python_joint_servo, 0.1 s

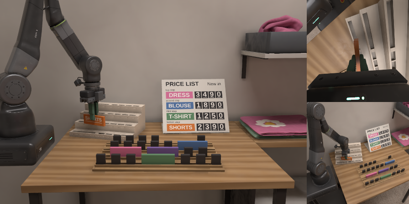R joints -34 27 121 -1 32 -115, 346 113 896, 1 0 -100, 51 86 0, 11. Torso joints 465. Base. Camera 572 -1167 1225, 2 98 -20, 100 -3 -1
arm.servo_j([-0.593, 0.471, 2.114, -0.010, 0.551, -2.009])
arm.gripper.move(0.011)
torso.move(0.465)
base.move(0.000, 0.000, 0.000)

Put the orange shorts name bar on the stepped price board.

arm.servo_j([-0.692, 0.487, 2.184, 0.001, 0.472, -2.093])
arm.gripper.move(0.000)
